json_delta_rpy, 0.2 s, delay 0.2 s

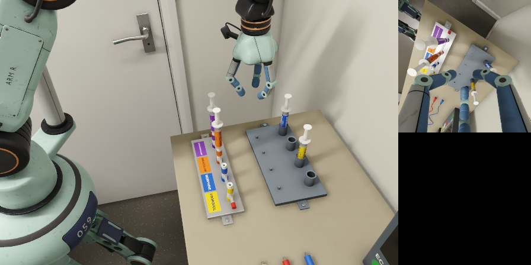R 455 285 209, 0 0 -100, 91 41 0, 36, tips 0 -26 146, 23 13 147, -22 13 147. Base. Camera 517 -303 650, -24 67 -70, 96 25 -9

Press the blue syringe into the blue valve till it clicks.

{"arm": {"position": {"x": 29.7, "y": 19.7, "z": -10.4}, "grip": 0.26}}
